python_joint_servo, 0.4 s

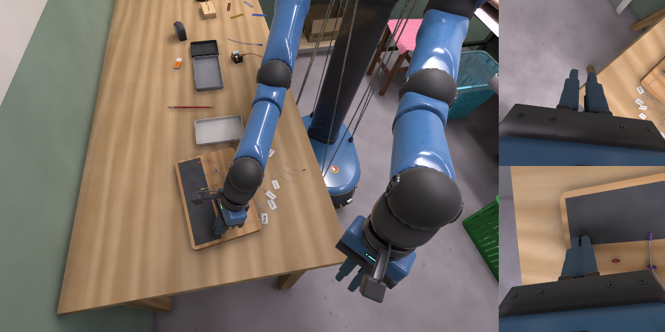R joints -15 65 32 -15 -79 -124, 803 -86 35, 36 -17 -92, -64 -76 -11, 3. L joints 0 85 27 0 -95 165, 817 216 232, 28 0 -96, -24 -97 -7, 14. Torso joints 476. Camera 976 100 739, -47 -25 -85, -48 88 0
right.servo_j([-0.257, 1.134, 0.553, -0.267, -1.373, -2.158])
right.gripper.move(0.003)
left.servo_j([0.002, 1.478, 0.473, 0.004, -1.663, 2.886])
left.gripper.move(0.014)
torso.move(0.476)

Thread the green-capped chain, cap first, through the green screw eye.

right.servo_j([-0.259, 1.115, 0.566, -0.343, -1.318, -2.138])
right.gripper.move(0.014)
left.servo_j([0.002, 1.477, 0.475, 0.004, -1.664, 2.886])
